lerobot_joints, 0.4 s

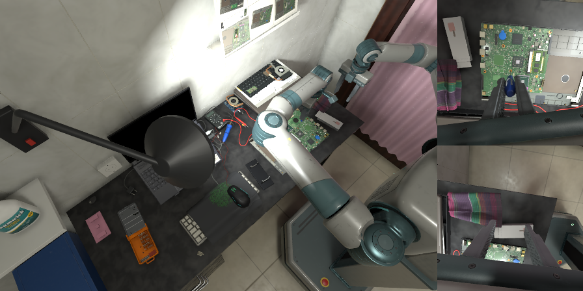R joints 71 62 -63 122 88 -103 -32, 497 -348 148, 0 0 -100, -100 1 0, 61. L joints 94 -1 -97 86 95 -84 -81, 547 -138 121, -1 1 -100, -19 98 1, 19. Torso joints 628. Base. Camera 252 577 1131, 39 -27 -88, -65 -76 -5
{"right_j1.pos": 71.4, "right_j2.pos": 62.4, "right_j3.pos": -63.5, "right_j4.pos": 121.8, "right_j5.pos": 87.9, "right_j6.pos": -102.7, "right_j7.pos": -32.3, "right_grip.pos": 47, "left_j1.pos": 93.9, "left_j2.pos": -1.5, "left_j3.pos": -96.8, "left_j4.pos": 86.4, "left_j5.pos": 94.5, "left_j6.pos": -83.5, "left_j7.pos": -81.4, "left_grip.pos": 15, "t1.pos": 627.7, "forward.pos": 0.0, "left.pos": 0.0, "turn_left.pos": 0.0}

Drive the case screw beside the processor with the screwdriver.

{"right_j1.pos": 71.6, "right_j2.pos": 62.4, "right_j3.pos": -63.4, "right_j4.pos": 121.8, "right_j5.pos": 88.0, "right_j6.pos": -102.8, "right_j7.pos": -32.3, "right_grip.pos": 47, "left_j1.pos": 95.4, "left_j2.pos": -1.8, "left_j3.pos": -98.5, "left_j4.pos": 86.0, "left_j5.pos": 96.0, "left_j6.pos": -81.9, "left_j7.pos": -23.5, "left_grip.pos": 0, "t1.pos": 626.1, "forward.pos": 0.0, "left.pos": 0.0, "turn_left.pos": 0.0}
